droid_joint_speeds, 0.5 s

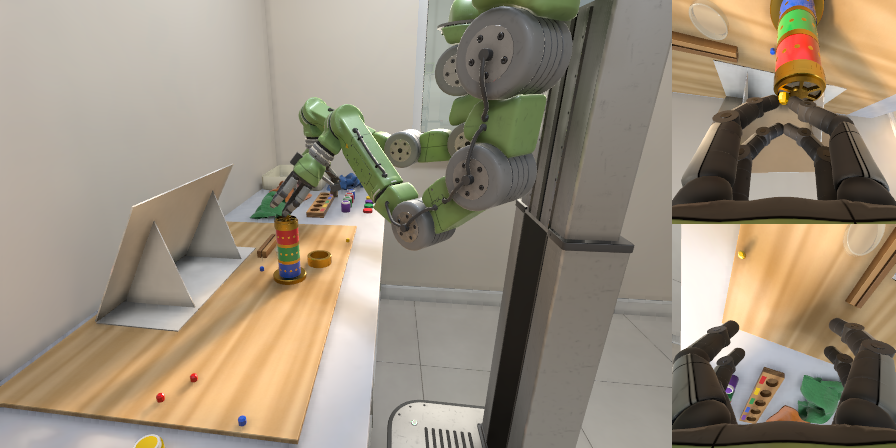R joints 20 -12 82 44 62 -150 16, 485 -345 949, 0 0 -100, 90 43 0, 100, tips 19 -58 146, 18 59 147, -18 58 147, -18 -58 147. L joints -46 4 32 94 96 132 85, 512 -48 996, 62 16 -77, -25 97 0, 7, tips 18 11 147, 18 -13 147, -18 -6 146, -18 6 146. Torso joints 717. Base. Camera 238 777 1260, 15 -93 -34, -99 -16 -2

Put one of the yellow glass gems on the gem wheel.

[0.00, 0.00, 0.00, 0.00, 0.00, 0.00, 0.00, 0.20, 0.000, 0.000, 0.000, 0.000, 0.000, 0.000, 0.000, 0.000, 0.000, 0.000, 0.000, 0.000, 0.00, 0.00, 0.00, 0.00, 0.00, 0.00, 0.00, 0.90, -0.001, 0.018, 0.006, 0.000, -0.024, 0.008, 0.000, -0.018, 0.006, 0.000, 0.018, 0.007, 0.000, 0.000, 0.000, 0.000]
